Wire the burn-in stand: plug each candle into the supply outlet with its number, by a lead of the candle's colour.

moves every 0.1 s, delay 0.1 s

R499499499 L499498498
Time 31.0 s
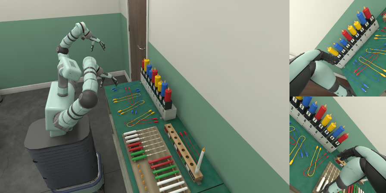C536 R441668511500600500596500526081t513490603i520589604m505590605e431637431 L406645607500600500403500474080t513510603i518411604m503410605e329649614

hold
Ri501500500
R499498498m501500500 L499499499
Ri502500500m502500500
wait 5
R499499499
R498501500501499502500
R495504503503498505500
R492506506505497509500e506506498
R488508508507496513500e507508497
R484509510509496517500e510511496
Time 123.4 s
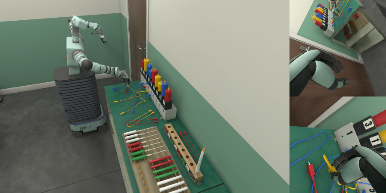C536 R458748637517597485577497564007t512529604i520549605m505549605e384670587 L374706810514598514431500572021t513477604i520444605m506444605e282649825

R508498514499482500500t501514495i499494498m499492496
R508498514499482500500t502515495m499491496
R508498514500482500500t502518493i499493497m500491495
R508497514500482500500t502520492i498491496m500490495
R508498514499482500500t502521491m500489494e514513508
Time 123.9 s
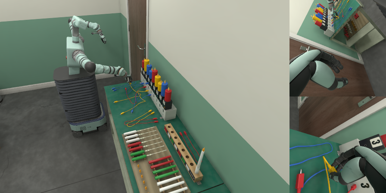C536 R463748645521597491551497586007t512529604i520549605m505548605e389676589 L374706810514598514431500572021t513477604i520444605m506444605e282648825

R508498514499482500500e516515510
R508497514500482500500
R508498514500482500500
R508497514499482499500
R508498514499482499500
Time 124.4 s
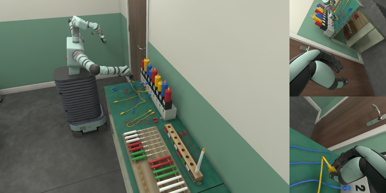C536 R469748653522597498519498598007t512529604i519549604m506548605e397685594 L374706810514598514431500572021t513477604i520444605m506444605e282649825

R508498514499482500500
R508498514499482500500t502520492i499492497m498490495
R509498514500483500500
R509500514500484500500
R509502513499486500500
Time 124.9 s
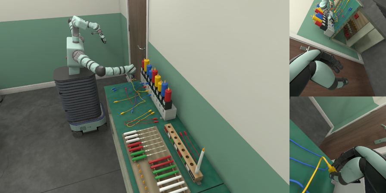C536 R474747661522597504484499599007t512529604i519549604m505548605e406693604 L374706810514598514431500572021t513477604i520444605m506444605e282649825

R510508510499490499500t502519493
R511513507500494499500
R509512505
R505509503
Rt501515494i499494498m500492496
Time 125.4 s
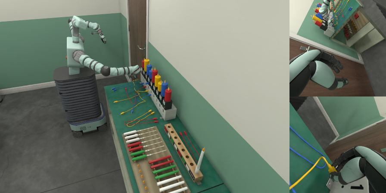C536 R480753666521597508468499595007t512529604i519549604m505548605e414699616 L374706810514598514431500572021t513477604i520444605m506444605e282649825

R499500500t501512496i500496498m500493497
R499499499
hold
Rt501514495i499495498
Rm500492496
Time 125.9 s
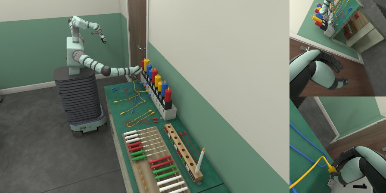C536 R480754667522597508468500595008t512529604i520549604m505548605e414700617 L374706810514598514431500572021t513477604i520444605m506444605e282649825

R502498501i499494498
R506498503500499499500
R508498504501499497500
R509498505501499497500
R508498503500499498500
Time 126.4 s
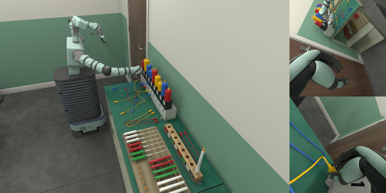C536 R483754668523597508467500594007t512529604i520549604m505548605e415701619 L374706810514598514431500572021t513477604i520444605m506444605e282649825

R505498502
R504498501
R503498501
R503498501500499500500
R504498500500496499500
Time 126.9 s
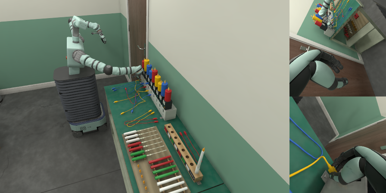C536 R487754669525597509466500594007t512529604i520549604m505548605e418701624 L374706810514598514431500572021t513477604i520444605m506444605e282649825

R503499500500496499500t501515494
Rt501518493i499493498m499490495
Rt501520492i498492497m499489494
Ri498491497m499488494
hold
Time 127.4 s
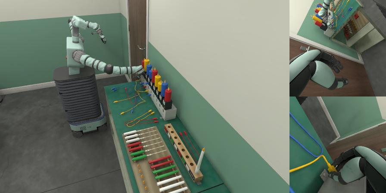C536 R488754669525596510462500593007t513530604i520549604m506549605e419701627 L374706810514598514431500572021t513477604i520444605m506444605e282649825

R502498500500499500500t502531483i498484493m498483490
R504498501500496500500t504537477i497481491m498480487
R505499501501494499500t504538476m497478487
R505499501502495496500t504538476
R505499502502496496500i495480490m498478486
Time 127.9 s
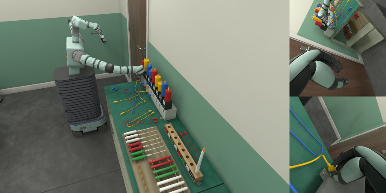C536 R489754669525596512456500590006t514531603i520549605m506548605e420701632 L374706810514598514431500572021t513477604i520444605m506444605e282649825

R506500502502498497500
hold
Rt504538474i495480490m498479487
R504500501
hold
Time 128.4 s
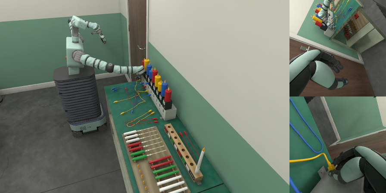C536 R490754670528595514454500589005t515531603i521550605m506549605e421701634 L373706810514598514431500572021t513477604i520444605m506444605e282649825

hold
hold
R500499499
R497499498500500501500
hold
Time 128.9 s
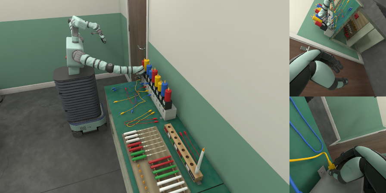C536 R490754670529595515454500589005t516533603i519551605m505549605e420701632 L374706810514598514431500572021t513477604i520444605m506444605e282649826

R498498499
hold
hold
Rt503529484i498483493m499483491 L503501495500498500500
Rt501511496i499494498m500494497 L509503488500496500500
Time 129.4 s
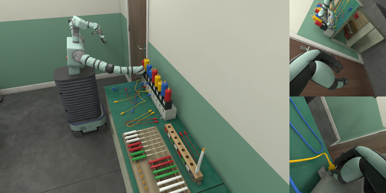C536 R490754669528595515454500589005t515532603i519551605m505549605e420701631 L374706810514598514431500572021t513477604i520444605m506444605e282649825

Rt500499500i500501500m499500500 L516507480500494500500
Rt500501500i499500500m499500500 L522511472499491499500
R497495498t500500499i500501500m499500500 L526513467499489499500
R494491497t500500499m500500499 L527513466499489499500
R488482495500501500500t500496500i500504500m500503499 L528513465499488498500
